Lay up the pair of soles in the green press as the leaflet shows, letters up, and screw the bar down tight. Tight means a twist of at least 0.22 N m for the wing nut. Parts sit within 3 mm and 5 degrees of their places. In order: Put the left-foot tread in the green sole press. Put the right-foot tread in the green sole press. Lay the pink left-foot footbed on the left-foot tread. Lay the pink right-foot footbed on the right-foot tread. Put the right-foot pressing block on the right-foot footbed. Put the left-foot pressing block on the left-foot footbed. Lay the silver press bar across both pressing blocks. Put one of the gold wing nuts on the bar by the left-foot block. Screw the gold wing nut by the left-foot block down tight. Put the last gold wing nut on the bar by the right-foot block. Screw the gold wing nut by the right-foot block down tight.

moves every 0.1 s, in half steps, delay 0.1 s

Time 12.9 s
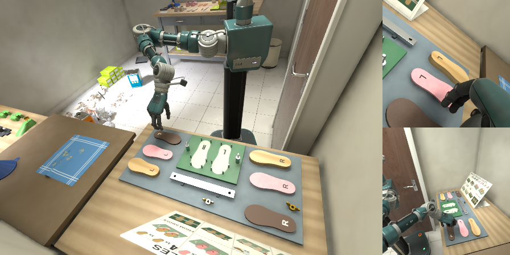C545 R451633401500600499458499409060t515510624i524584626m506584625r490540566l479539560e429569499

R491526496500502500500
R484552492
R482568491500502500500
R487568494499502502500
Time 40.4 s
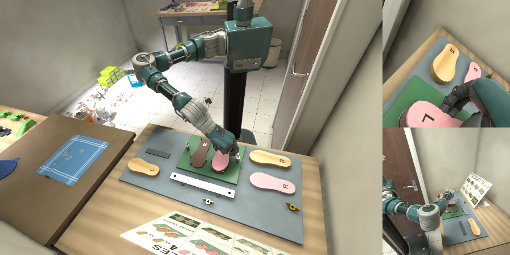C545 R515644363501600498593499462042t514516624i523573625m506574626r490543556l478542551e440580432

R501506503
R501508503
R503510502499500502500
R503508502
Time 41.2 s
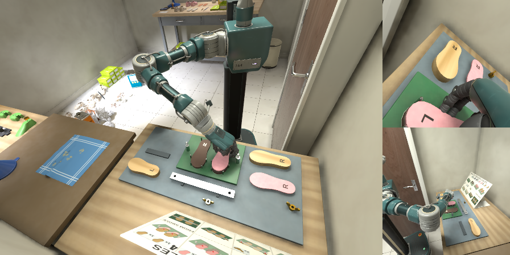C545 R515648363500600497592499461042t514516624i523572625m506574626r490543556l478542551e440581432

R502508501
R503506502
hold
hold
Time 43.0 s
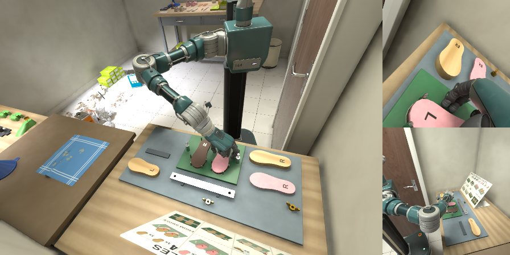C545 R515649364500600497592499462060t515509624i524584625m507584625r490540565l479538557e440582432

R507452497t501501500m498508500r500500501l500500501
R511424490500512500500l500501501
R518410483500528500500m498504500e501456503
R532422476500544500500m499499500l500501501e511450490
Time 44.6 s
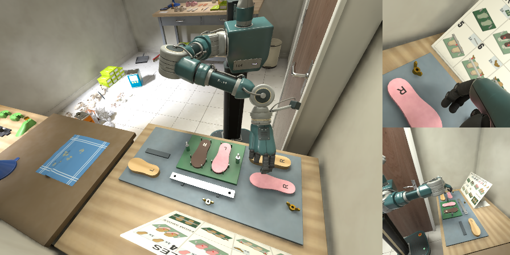C545 R548633338500600499482499402060t515509624i524584625m506584625r490540566l478539559e481565402

R543508473500540500500
R527502484499526502500
R513500494
hold
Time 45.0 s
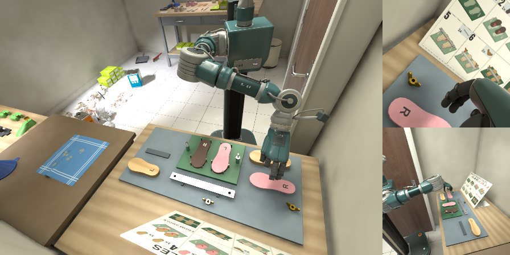C545 R554634334499600499462499407060t515509624i524584625m506584625r490540566l478539559e493566398

hold
hold
hold
R510524488
R517550473498498499500
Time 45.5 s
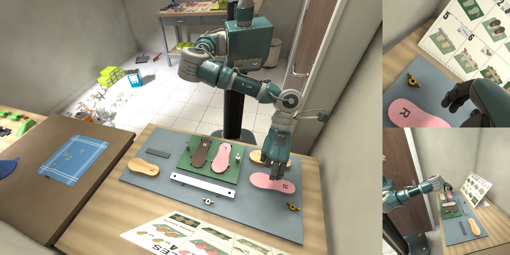C545 R554634334499600499463499407060t515509624i524584625m506584625r490540566l478539559e493567397

R518568471
R514566478e527538491
R509554489
R507540497
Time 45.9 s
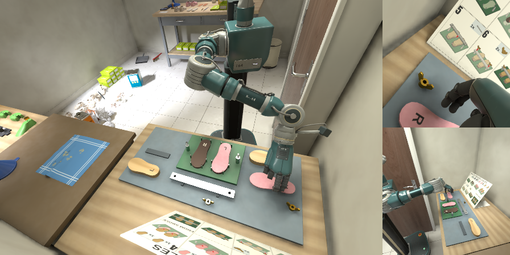C545 R557647328500600499463499407060t515509624i524584625m506584625r490540566l478539559e499575395

R502528501
R501520503
hold
hold
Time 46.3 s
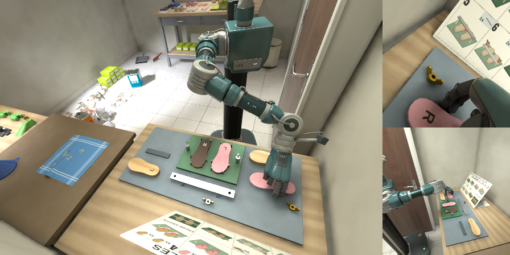C545 R557652328500600498463498407060t515509624i524584625m506584625r490540566l478539559e499578395

R502506501t500503500i500497500m500497500
Rt500508500i500492500m500492500
Rt500512500i500488500m500488500
Ri500488500m500488500
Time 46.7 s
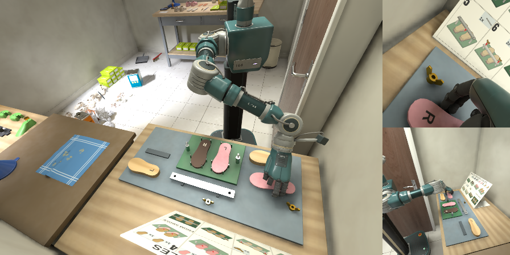C545 R558652328500600498463498407053t515510625i524576625m506579625r490540566l478539559e500578395

Rt500512500i500488500m500488500
Ri500495500m500495500
Rt501503499i500499499m500499499
Rt501512498i499496498m500496498r500500498l501500499
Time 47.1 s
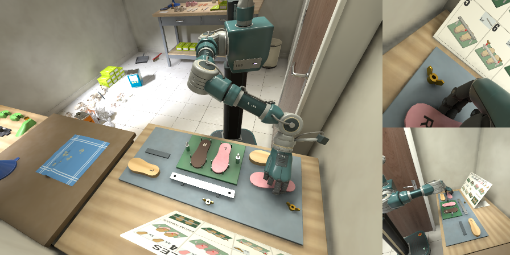C545 R558652328500600498464499407044t514511625i524570626m507571625r490540566l478539559e500578395

Rt502520497i499492498m499493497r500500497l501500497
Rt502523497i499491498m499492498
R499500502t502524497i499490498m500491498r500500497l501500497
R499476502499496502500t502523497r500500497
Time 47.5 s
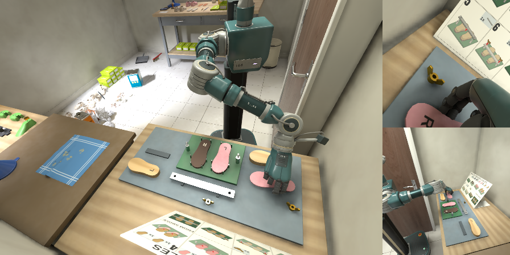C545 R558652328500600499464499407042t515512624i524569625m506570625r490540563l479539556e500578395

R496444502499490502500i499490498l500500498
R481408514498472499500t501523496m499490497r500500497l500500498e441444517
R460396533500452500500e403432533
R427418551500440500500r500501497l500501498e365450551
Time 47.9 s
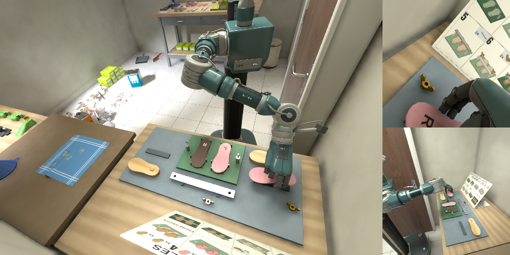C545 R554637330500600498481498402042t514513624i524570625m506571625r490540559l479539554e488568398

R407454564500434500500e351480566
R397482572500432500500e348500581
R399490573500432500500r499501499l500501499e363504591
R401496572501432498500
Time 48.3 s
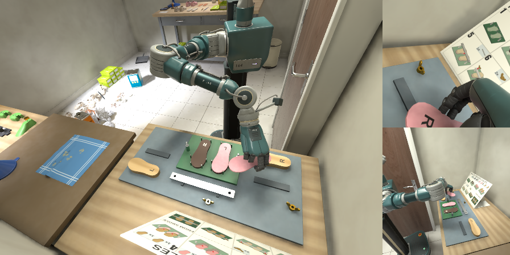C545 R534631344500600498527498404042t514513624i524570625m506571625r490541557l479541552e459566414

R401496569501434498500
R401496569503434499500i499488497r500501499l500501499
R402496568502434501500
R400500571500434500500
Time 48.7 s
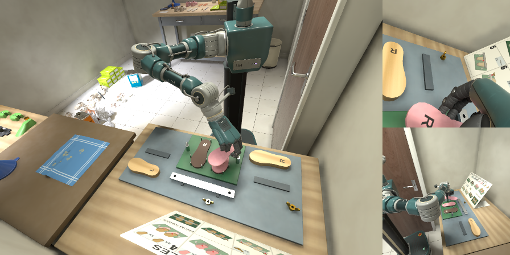C545 R514630358501600499567499426042t514513624i524569625m506571625r490542556l478542551e440571434

R396508573501434498500
R410532563501442498500
R434558548503452499500
R466566528502470501500e494520513
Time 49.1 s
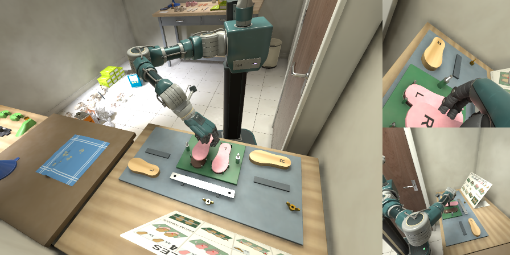C545 R496636370502600499591498458042t514513624i524569625m506571625r490542556l478542551e432579448

R488554511502486501500e499508502
R498530503
hold
hold
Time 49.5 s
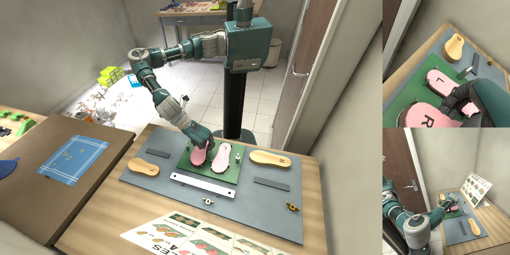C545 R494644371501600500593499464042t514513624i524569625m506571625r490542556l478542551e432580448

hold
R503500502
hold
R504502505498504499500
R504502505498508499500
R505504508497508501500
R506504506497508501500t502522496r500501500
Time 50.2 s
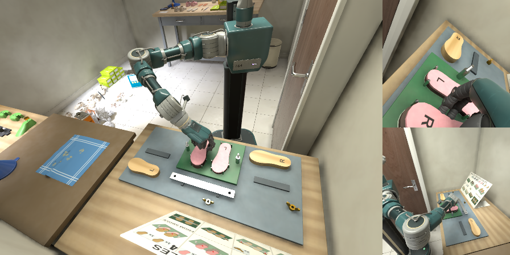C545 R494644371502600499592498460042t514513624i524569625m506571625r490542556l478542551e431580449

R504506505497506501500
R502506501
R502508501
R503508502
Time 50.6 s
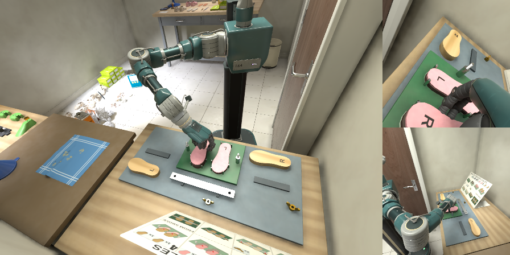C545 R494646372501600498591498458042t514513624i524569625m506571625r490543556l478542551e431581450

R503508502
R502508501
R502508501
R501508503
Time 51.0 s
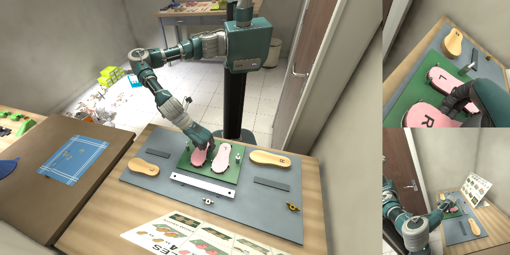C545 R494648372501600498591498458042t514513624i524569625m506571625r490543556l478542551e431581449

R502506504
R501508503
hold
hold
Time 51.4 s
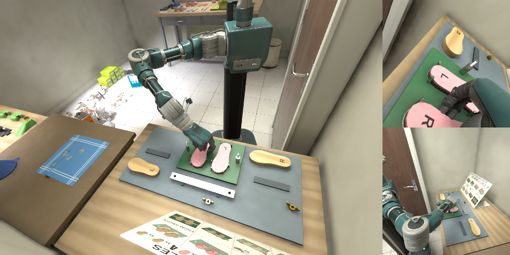C545 R494649372501600497591498458041t514513624i524569625m506571625r490543556l478542551e431582449

hold
R502498501
hold
hold
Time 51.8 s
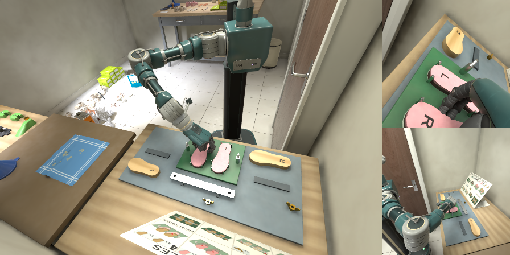C545 R494649372501600498591498458042t514513624i524569625m506571625r490543556l478542551e431582449

hold
Rt503521497i498489497
Rt501510499i499495499m500495499
Rt499500500i501500500m500500501
Rt500499500i500501500m500501500
Rt500499500i500502500m500502500
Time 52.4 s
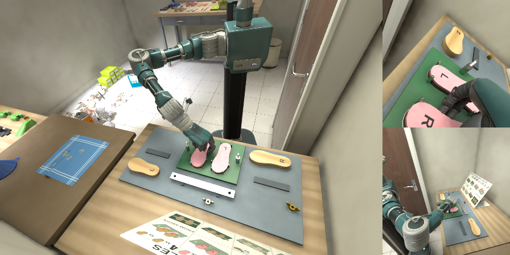C545 R494649372501600498591498458045t514511624i524571626m506572626r490543556l478542551e431582449

Rt500499500i500502500m500502499
Rt500497500i500503500m500503500
Rt500493500i500512500m500511500r500500503l500499501
Rt500495500r500499504l501498505
Rt501499500r500496505l500498504
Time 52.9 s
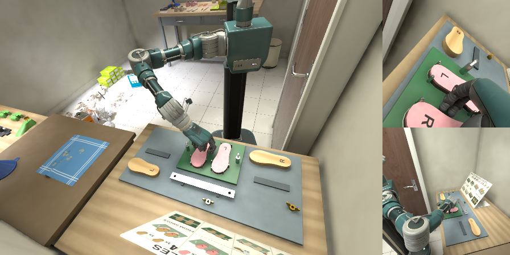C545 R494649372501600498591498458061t514506624i524582626m506582626r490543559l478541552e431582449

Rt501503500r500498505l501499506
R503482502r500500504
R503458502r500501503l501499504
R517430499498510499500t500501500r500500502l500500502
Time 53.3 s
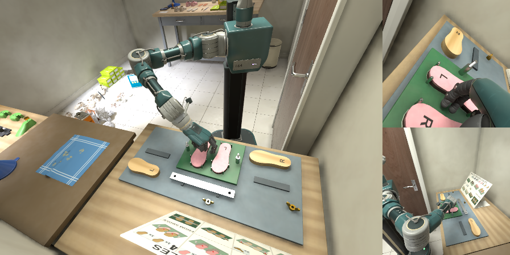C545 R494645372501600498591498458060t515508624i524584626m506584626r490541564l479539558e431581450

R537412495498528499500t500501500l500500501
R560420491500542500500r500500501
R577450488500550500500r500500501e515466469
R586480484500554500500
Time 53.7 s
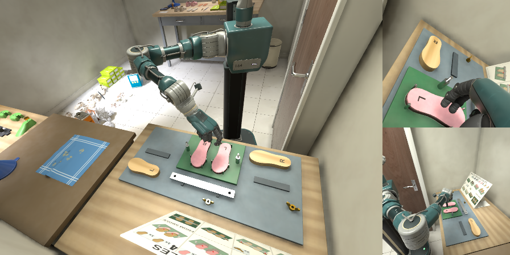C545 R505631370501600497577497436060t515509624i524584626m506584626r490541566l479539559e432576448

R586494484498556499500
R584500485498558499500e537492431
R584504485497560498500e545500422
R586506484497564498500e561500409
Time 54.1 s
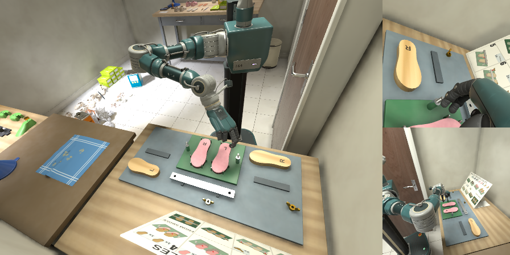C545 R521631366500600496546496411060t515509624i524584626m506584626r490540566l479539559e440572433

R589504483497564498500
R591506485497564498500
R592508486498562499500
R592508483498560499500e626498407
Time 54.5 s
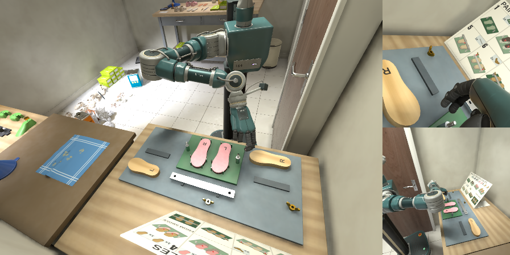C545 R539632363499600494504494400060t515509624i524584626m506584626r490540566l479539559e459572413

R591508485498558499500e629498421
R582508486497550501500e623504439
R568508491498538499500e598506458
R545504493500524500500e567496477
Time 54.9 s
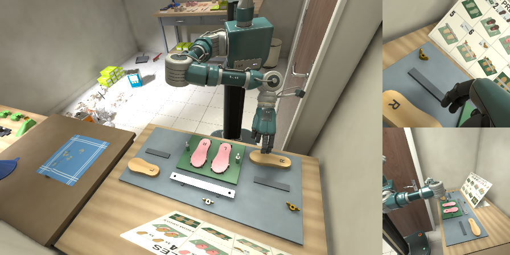C545 R556634359498600494469493405060t515509624i524584626m506584626r490540566l479539559e483572399

R523502498500512500500e533492490
Re511494498
hold
hold
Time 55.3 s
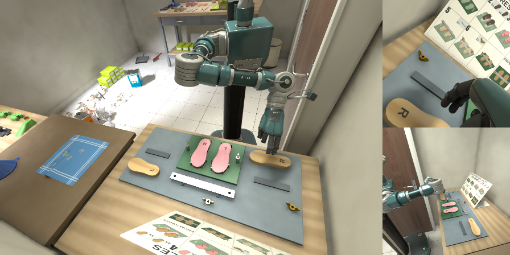C545 R558634359498600494464493407060t515509624i524584626m506584626r490540566l479539559e488571398

R512522489
R523544475
R526562471
R518560479
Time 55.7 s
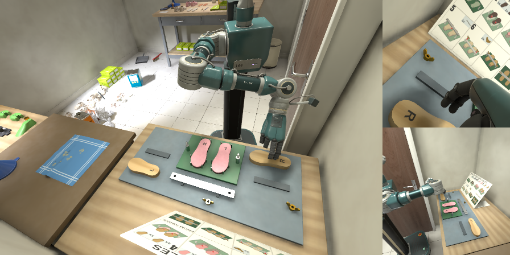C545 R561642355498600494464494407060t515509624i524584626m506584626r490540566l479539559e492575397

R509552489e518526495
R507540497
R503526499
R502518501
